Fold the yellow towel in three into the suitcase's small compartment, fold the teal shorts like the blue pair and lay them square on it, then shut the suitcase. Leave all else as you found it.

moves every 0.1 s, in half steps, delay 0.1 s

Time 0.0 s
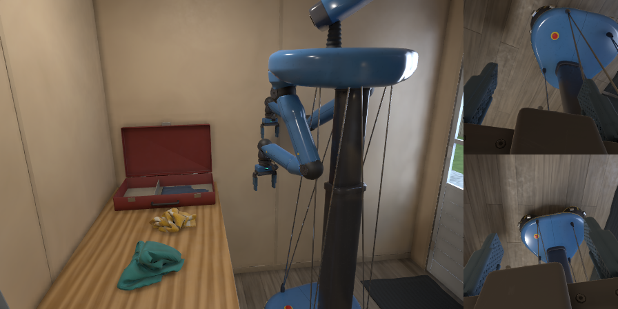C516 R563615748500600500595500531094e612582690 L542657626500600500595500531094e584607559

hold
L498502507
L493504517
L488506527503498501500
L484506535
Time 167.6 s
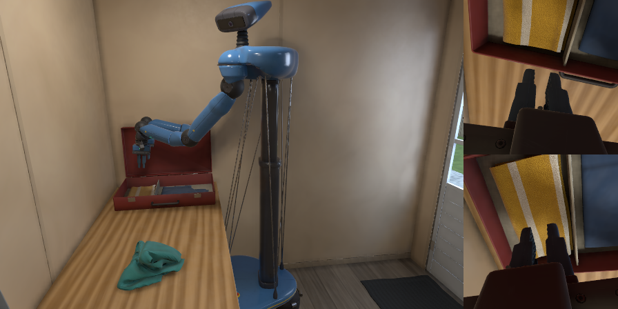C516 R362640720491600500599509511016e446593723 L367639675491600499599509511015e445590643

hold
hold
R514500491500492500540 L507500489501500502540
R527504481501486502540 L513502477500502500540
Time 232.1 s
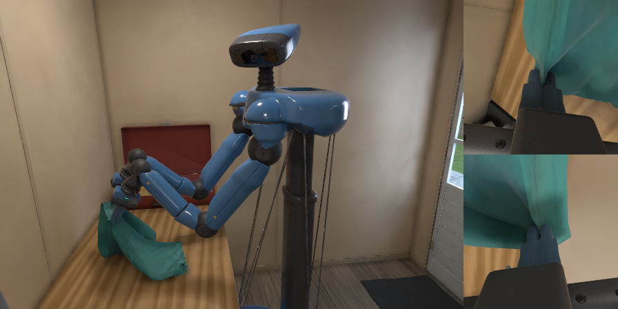C516 R370640553448585494425451455002e461637580 L385641514449586494582550528005e475641505

hold
hold
hold
hold
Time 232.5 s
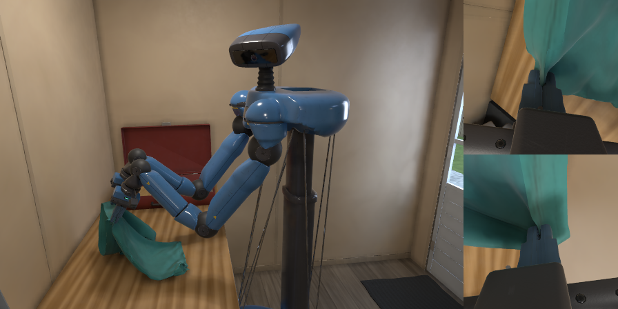C516 R370640553448585494425451455002e461637580 L385641514449586494582550528005e475641505

hold
hold
hold
hold
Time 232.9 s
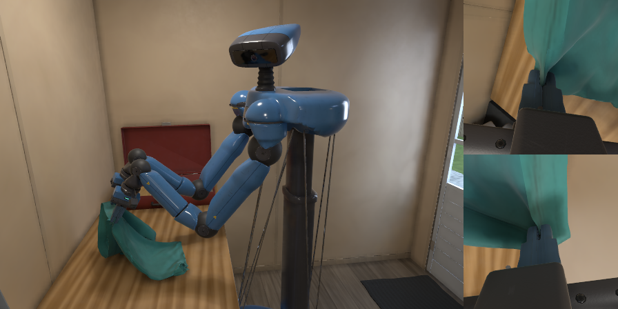C516 R370640553448585494425451455002e461637580 L385641514449586494582550528005e475641505

hold
hold
hold
hold
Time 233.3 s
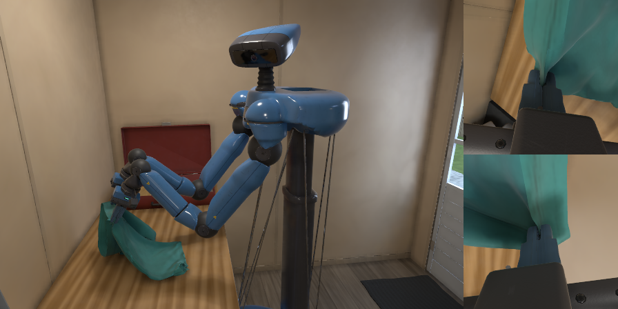C516 R370640553448585494425451455002e461637580 L385641514449586494582550528005e475641505

hold
hold
hold
hold
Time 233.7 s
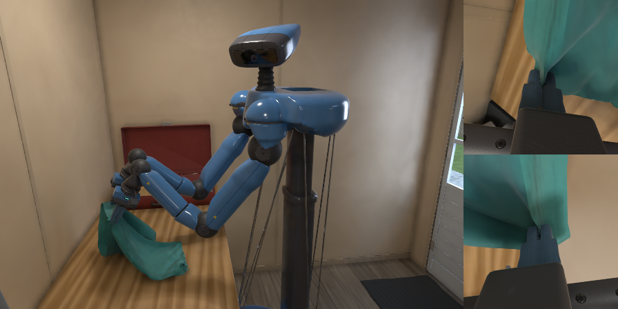C516 R370640553448585494425451455002e461637580 L385641514449586494582550528005e475641505

hold
hold
hold
hold
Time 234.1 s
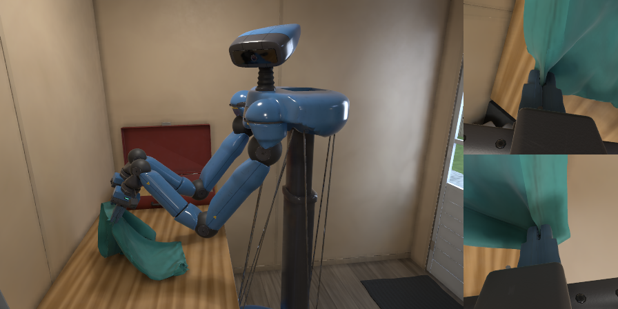C516 R370640553448585494425451455002e461637580 L385641514449586494582550528005e475641505

hold
hold
hold
hold
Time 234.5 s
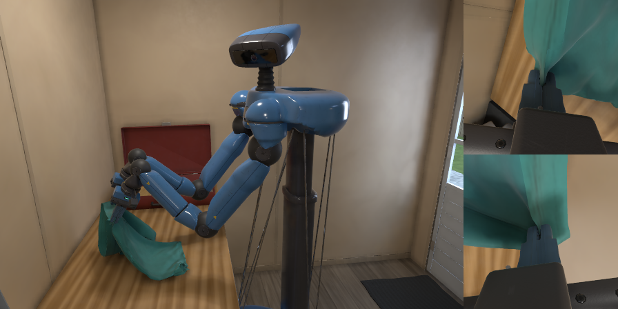C516 R370640553448585494425451455002e461637580 L385641514449586494582550528005e475641505

hold
hold
hold
hold
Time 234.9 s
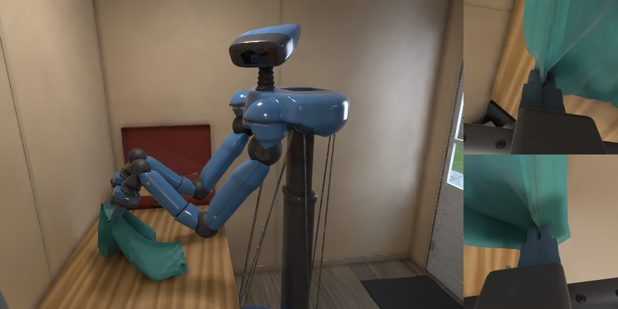C516 R370640553448585494425451455002e461637580 L385641514449586494582550528005e475641505

hold
hold
hold
R509500501 L508500499
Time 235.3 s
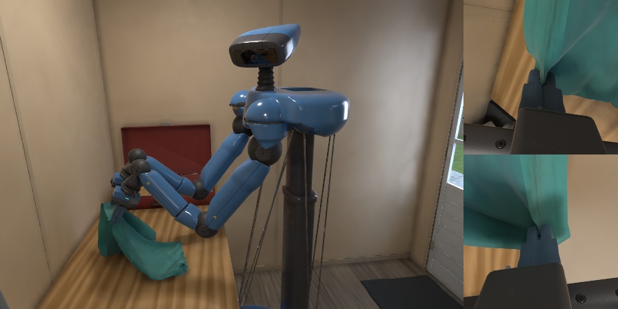C516 R370640553448585494425451455002e461637580 L385641514449586494582550528005e475641505

R519502500498502501500 L516502499
R527504498497502499500 L527504498500502500500
R535506497499502498500 L535508497499502498500
R543512496499502498500 L541510495497502497500
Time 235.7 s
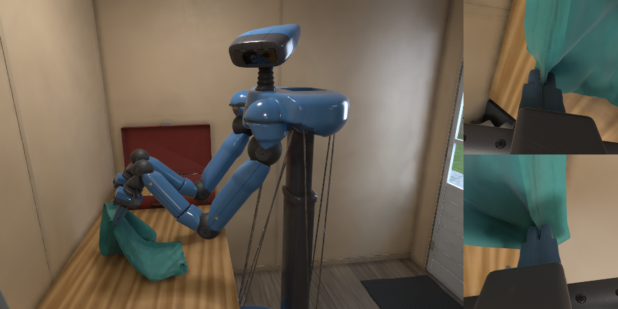C516 R375641552449586494425451456002e464640580 L389642514449586495582550527005e479644504

R549514495499504496500 L546514493497504497500
R554518491499504496500 L551518489499504496500
R557522488499504496500 L552522485499504496500
R553524483496504495500 L549524482497504497500
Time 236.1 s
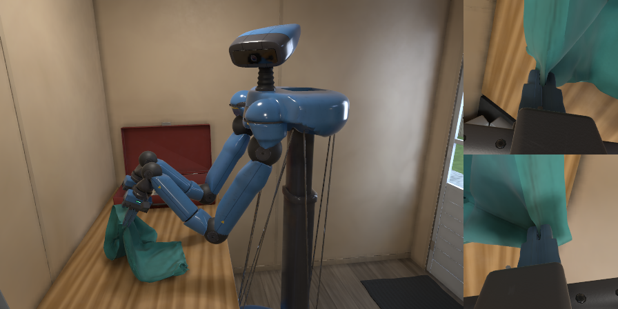C516 R386645551450587494422453458002e472645580 L400646512451587495584548525005e487649502

R551526481498504494500 L546526479499504496500
R550530479499504496500 L542530476499504496500
R547532476499504496500 L542534474498504494500
R546534472498504494500 L541536472498502494500
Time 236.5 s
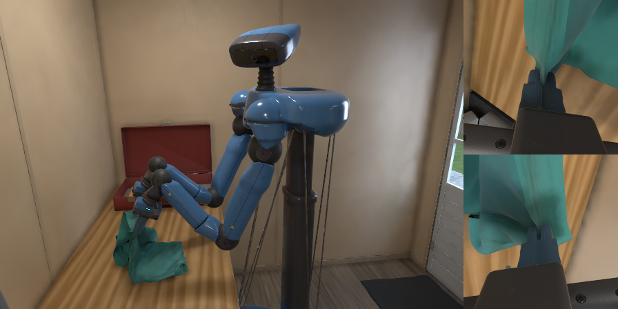C516 R397651546453588494420455462002e480649581 L410652507454589495586546521005e497653499

R545538470500504494500 L541538470498502494500
R544540469500502494500 L540540468498504494500
R544542467498502494500 L537540465499504496500
R539542466498502494500 L534540463501502496500
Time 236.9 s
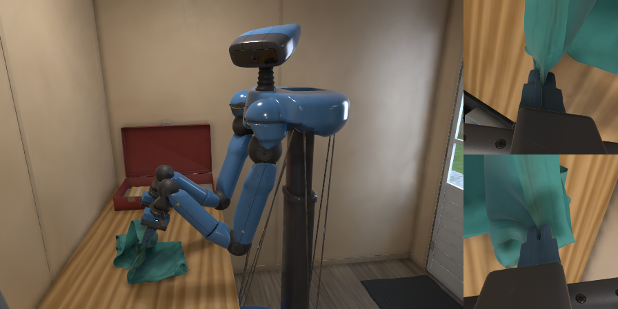C516 R407660540457590495417458464002e488652581 L419661500458590495589543519005e509656496

R537540465498502494500 L530540463500502494500
R534540462499504496500 L527540460498504494500
R531540458499504496500 L524538458498504494500
R526538458500502494500 L522536459498502494500
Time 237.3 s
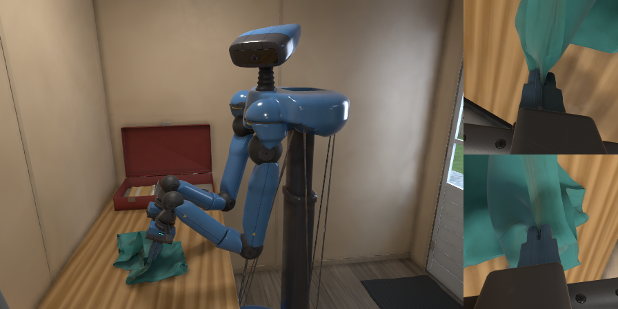C516 R415669531460592496414461466002e492653580 L425670492461592496591539517005e517658494

R526536458500502494500 L522536457499500496500
R526536456498502494500 L521536455499502496500
R525536454498502494500 L521534455498502494500
R525534454500502494500 L521532455500500494500
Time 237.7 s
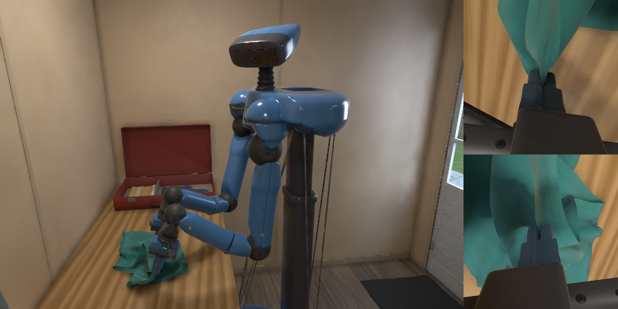C516 R421678521464593496412465468002e493652577 L430678482465593496592536515005e523658493

R523534455500500494500 L519532454500502494500
R519530456498500494500 L517530456
R517528461499502496500 L517526463499500496500
R514522466501502496500 L515522468499500496500
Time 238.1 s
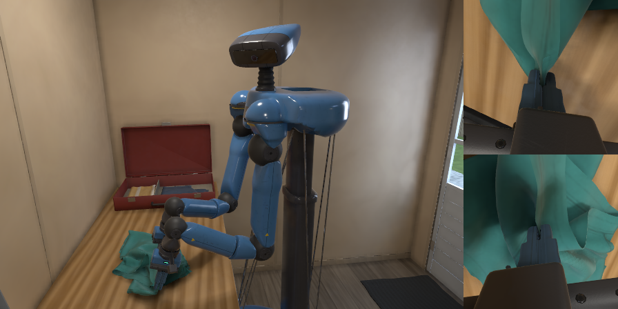C516 R426685511468595496411468468002e493651573 L434686472468595497594532514005e525658493

R513518470 L512518471499500496500
R510514478499500498500 L508514479
R506510485 L506510485499502498500
R504504492499500498500 L504504492
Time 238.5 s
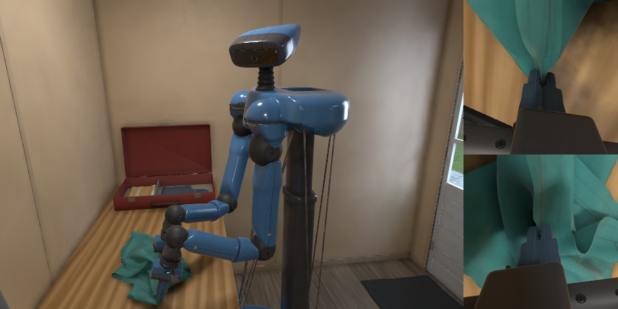C516 R428689505470595497410470469002e492650570 L436690467470595497594530514005e526658493

hold
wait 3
R500500500500500500540
R500500500500500500540
R500500500500500500540
